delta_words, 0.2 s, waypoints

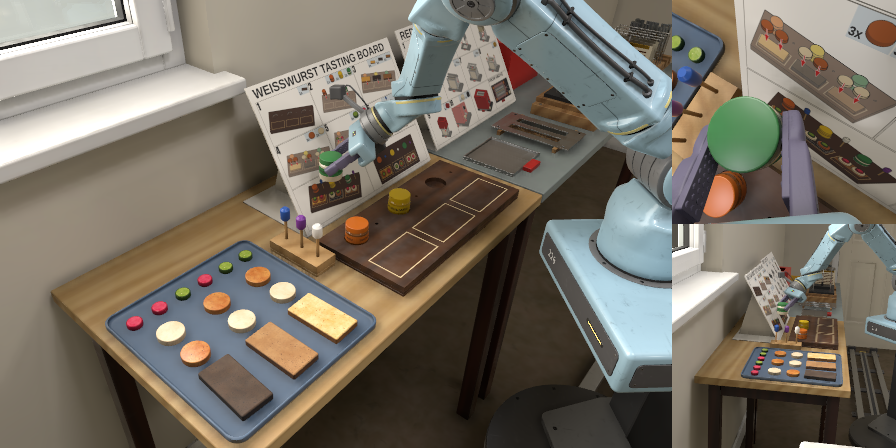R -5 506 944, -77 64 2, 2 -1 100, 43. Camera 647, 0 57 82, 100 0 0

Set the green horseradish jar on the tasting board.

R right 90 away 50 tipaway 0 close 6
